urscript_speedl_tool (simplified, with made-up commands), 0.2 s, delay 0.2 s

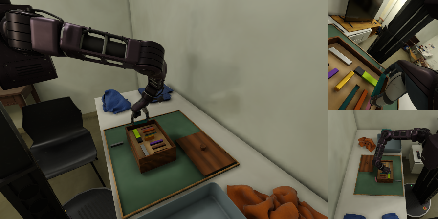R -132 436 664, 0 100 1, -93 0 -37, 40, tips 13 3 105, 13 75 106, 5 38 52, -9 36 47, -18 35 43. Base. Camera 573, -1 49 87, 100 3 0

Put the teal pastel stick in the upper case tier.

speedl(in_tool([0.034, -0.043, 0.112, 0.01, 0.01, -0.04]), a=5)
rq_move(175)
set_thumb([0.000, 0.000, 0.000])
set_index([0.000, 0.000, 0.000])
set_middle([0.000, 0.000, 0.000])
set_ring([0.000, 0.000, 0.000])
set_little([0.000, 0.000, 0.000])
set_base([0.000, 0.000, 0.00])
